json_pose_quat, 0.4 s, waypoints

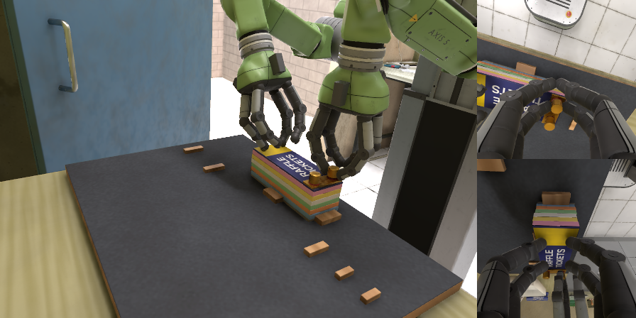R 470 8 999, -3 51 -86, -100 -6 0, 24, tips 18 -20 146, 18 20 146, -18 20 147, -18 -20 147. L 436 121 994, 0 0 -100, -28 96 0, 0, tips 18 5 146, 18 -7 146, -18 -13 147, -18 15 146. Base. Camera 838 465 1235, -48 -76 -43, -86 51 6
{"right": {"position": [0.470, 0.008, 0.999], "rotation": [0.181, -0.702, 0.662, 0.193], "gripper": 0.024, "thumb": [0.018, -0.020, 0.146], "index": [0.018, 0.020, 0.146], "middle": [-0.018, 0.020, 0.147], "ring": [-0.018, -0.020, 0.147]}, "left": {"position": [0.436, 0.121, 0.994], "rotation": [0.001, 0.140, -0.990, 0.000], "gripper": 0.000, "thumb": [0.018, 0.005, 0.146], "index": [0.018, -0.007, 0.146], "middle": [-0.018, -0.013, 0.147], "ring": [-0.018, 0.015, 0.146]}, "base": [0.000, 0.000, 0.000]}

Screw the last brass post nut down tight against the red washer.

{"right": {"position": [0.469, 0.008, 0.993], "gripper": 0.030, "index": [0.018, 0.026, 0.149]}, "left": {"position": [0.439, 0.137, 0.994], "rotation": [-0.001, -0.324, -0.946, -0.001], "thumb": [0.018, 0.003, 0.145], "index": [0.018, -0.003, 0.144], "middle": [-0.018, -0.006, 0.145], "ring": [-0.018, 0.009, 0.145]}}
